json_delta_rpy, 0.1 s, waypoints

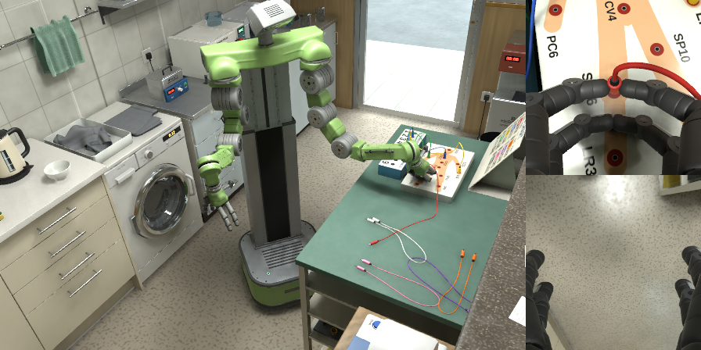R 397 -343 911, -2 3 -100, 87 48 0, 126, tips 18 -74 147, 18 74 147, -18 74 147, -18 -74 147. L 386 569 853, -28 53 -80, 88 47 0, 6, tips 19 12 131, 18 -11 131, -18 -6 131, -18 6 131. Base. Camera 1850 -468 2111, -80 17 -57, 27 96 -9

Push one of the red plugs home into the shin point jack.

{"right": {"position": {"x": 0.3, "y": 0.0, "z": -0.7}, "rotation": {"roll": -0.1, "pitch": 0.1, "yaw": 0.8}, "thumb": {"thumb_x": 0.0, "thumb_y": 0.1, "thumb_z": 0.0}, "index": {"index_x": 0.0, "index_y": -0.1, "index_z": 0.0}, "middle": {"middle_x": 0.0, "middle_y": -0.1, "middle_z": 0.0}, "ring": {"ring_x": 0.0, "ring_y": 0.1, "ring_z": 0.0}}, "left": {"position": {"x": 1.8, "y": -1.2, "z": 0.0}, "rotation": {"roll": -3.7, "pitch": -1.8, "yaw": 0.1}, "grip": 0.00, "thumb": {"thumb_x": 0.0, "thumb_y": -3.1, "thumb_z": -1.4}, "index": {"index_x": 0.0, "index_y": 4.9, "index_z": -2.1}, "middle": {"middle_x": 0.0, "middle_y": 3.3, "middle_z": -1.4}, "ring": {"ring_x": 0.0, "ring_y": -3.5, "ring_z": -1.9}}, "base": {"forward": -0.3, "left": 0.4, "turn_left": 0.0}}
